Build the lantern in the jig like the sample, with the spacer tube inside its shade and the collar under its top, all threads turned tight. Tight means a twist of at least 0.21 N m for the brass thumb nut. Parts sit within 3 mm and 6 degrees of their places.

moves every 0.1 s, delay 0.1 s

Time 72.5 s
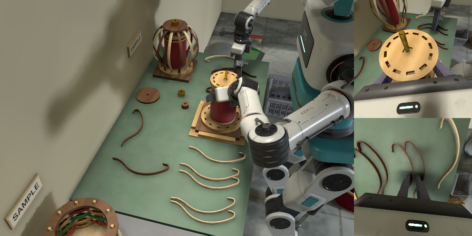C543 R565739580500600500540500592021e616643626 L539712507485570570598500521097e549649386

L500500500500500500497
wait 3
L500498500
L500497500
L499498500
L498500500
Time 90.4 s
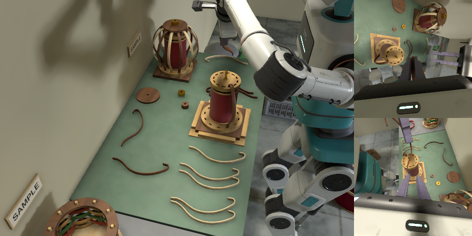C543 R546664547489581443421528555024e614630625 L532649501503592540482461590011e552602404

R511529549510521484500 L471490455469469498500e512466536
R510529549510521485500 L472501455473469500500e508479529
R510529549509522486500 L478520464481475500500e502493516
R511529549509523488500 L485538476489482500500e495504504
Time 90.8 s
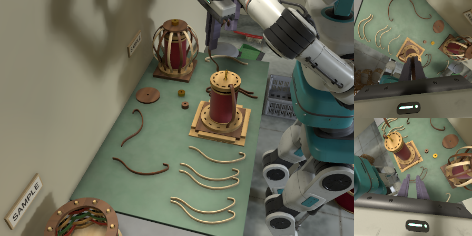C543 R551676566492589456447533578021e623635627 L521648485496600504446494584011e556592416

R510528549510523490500 L491550485495487500500e491511496
R509528549511524491500 L495554491499491500500e490514492
R510528549511525491500 L496555494500494500500
R510528549510524492500 L496554495
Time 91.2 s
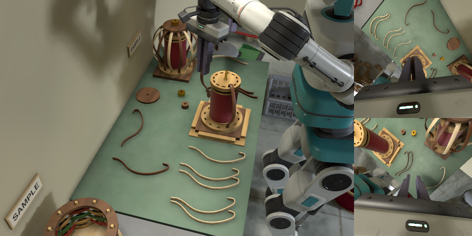C543 R555688587493596472484527595021e631640627 L518670479497600496432500573011e551598414

R510531547510524493500 L497553496
R510535544510524493500 L497549497e490517499
R508541536510522494500 L498536498
R506547528509519495500 L499522499
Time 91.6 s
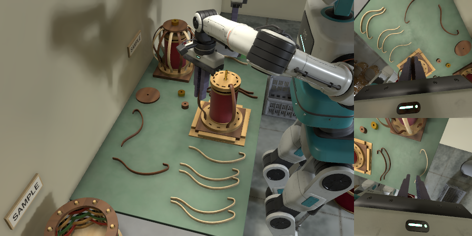C543 R560705609497599490526511596021e636643627 L516694477497600496431500572011e547606413

R504549518508516497500 L499510499
R502548510506513498500
R501537504504509499500 L500500500
R500523501503505500500
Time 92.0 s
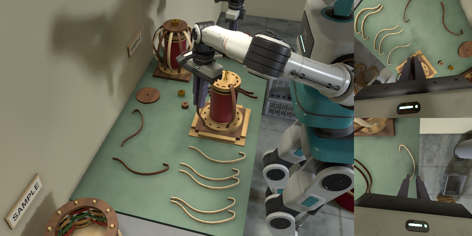C543 R562724614501600498544501590021e634644627 L516696477497600497431500572011e546607413

R500510500
hold
R500500500
hold
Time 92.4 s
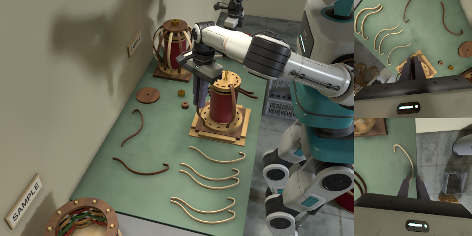C543 R562728615500600500547500588021e634644627 L516696477497600497431500572011e546607413

R500500500500501500500
hold
hold
R498509501500497500500 L505501505
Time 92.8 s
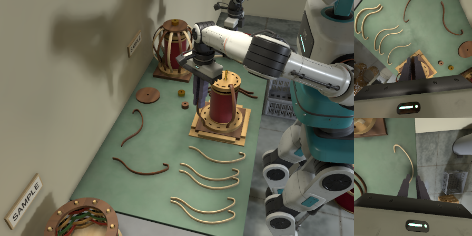C543 R562728615500600500548500588021e634644627 L516696477497600497431500572011e546607413

R496518501500495500500 L510503511
R496521501500496500500 L513503514
R497518501500498500500 L513503513
R499515501 L510504510
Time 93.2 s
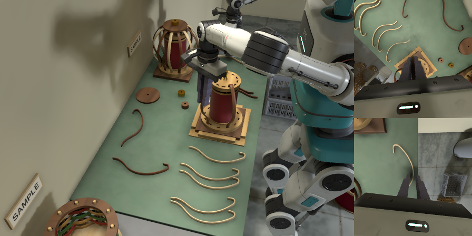C543 R560736615501600500543499590021e630644627 L521698482496600496431500572011e546606417

R500511500500499501500 L506505506
R500506500 L502506503
R500502500500500500500 L500506501
R500500500 L500507500
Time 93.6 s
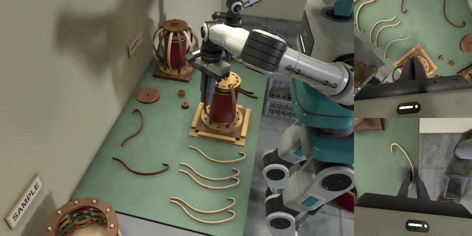C543 R560739615500600500542500591021e629644627 L522700484497600497431500572011e545607419

L500508499
L500509500
L500508500
hold
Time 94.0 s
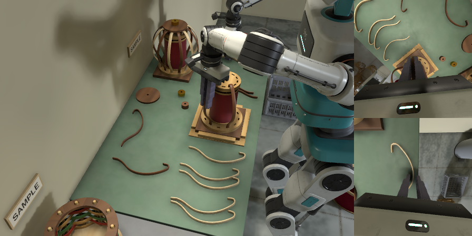C543 R560739615500600500542500591021e629644627 L522704484497600496431500572011e544609419

L500501500
hold
hold
R500500500500500500479 L500500500500500500517
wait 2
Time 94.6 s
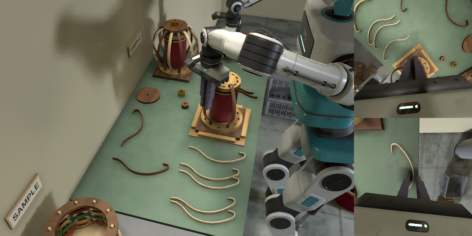C543 R560739615500600500542500591008e629644627 L522704484497600497431500572011e544609419

hold
hold
hold
R500493500 L500496500
R500479500 L499488499
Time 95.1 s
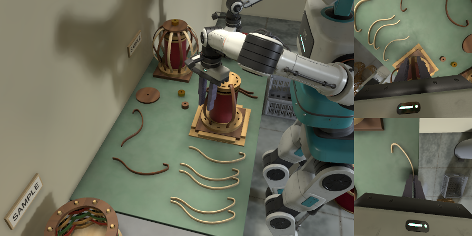C543 R560739615500600500542500591005e629644627 L522704484497600496431500572028e544609419

R500464499498495501500 L498480499500500500503
R500454498495488502500 L499476499
R499448497492482503500 L499473498501501500505
R499446496490478503500 L498469498502502500500
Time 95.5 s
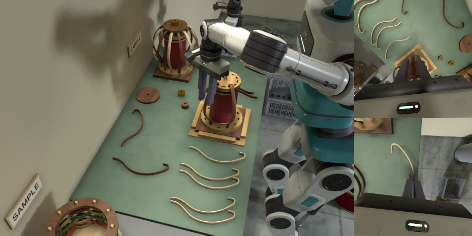C543 R560722615497600495531505595005e636644627 L522695483497600497431500572028e546605416

R498448491489476504500 L499467499502503500504
R496450482489475505500 L500467501504505500500e509489490
R494455472490476506500 L501468503506507500500
R492462462492478507500 L503469505508508501500
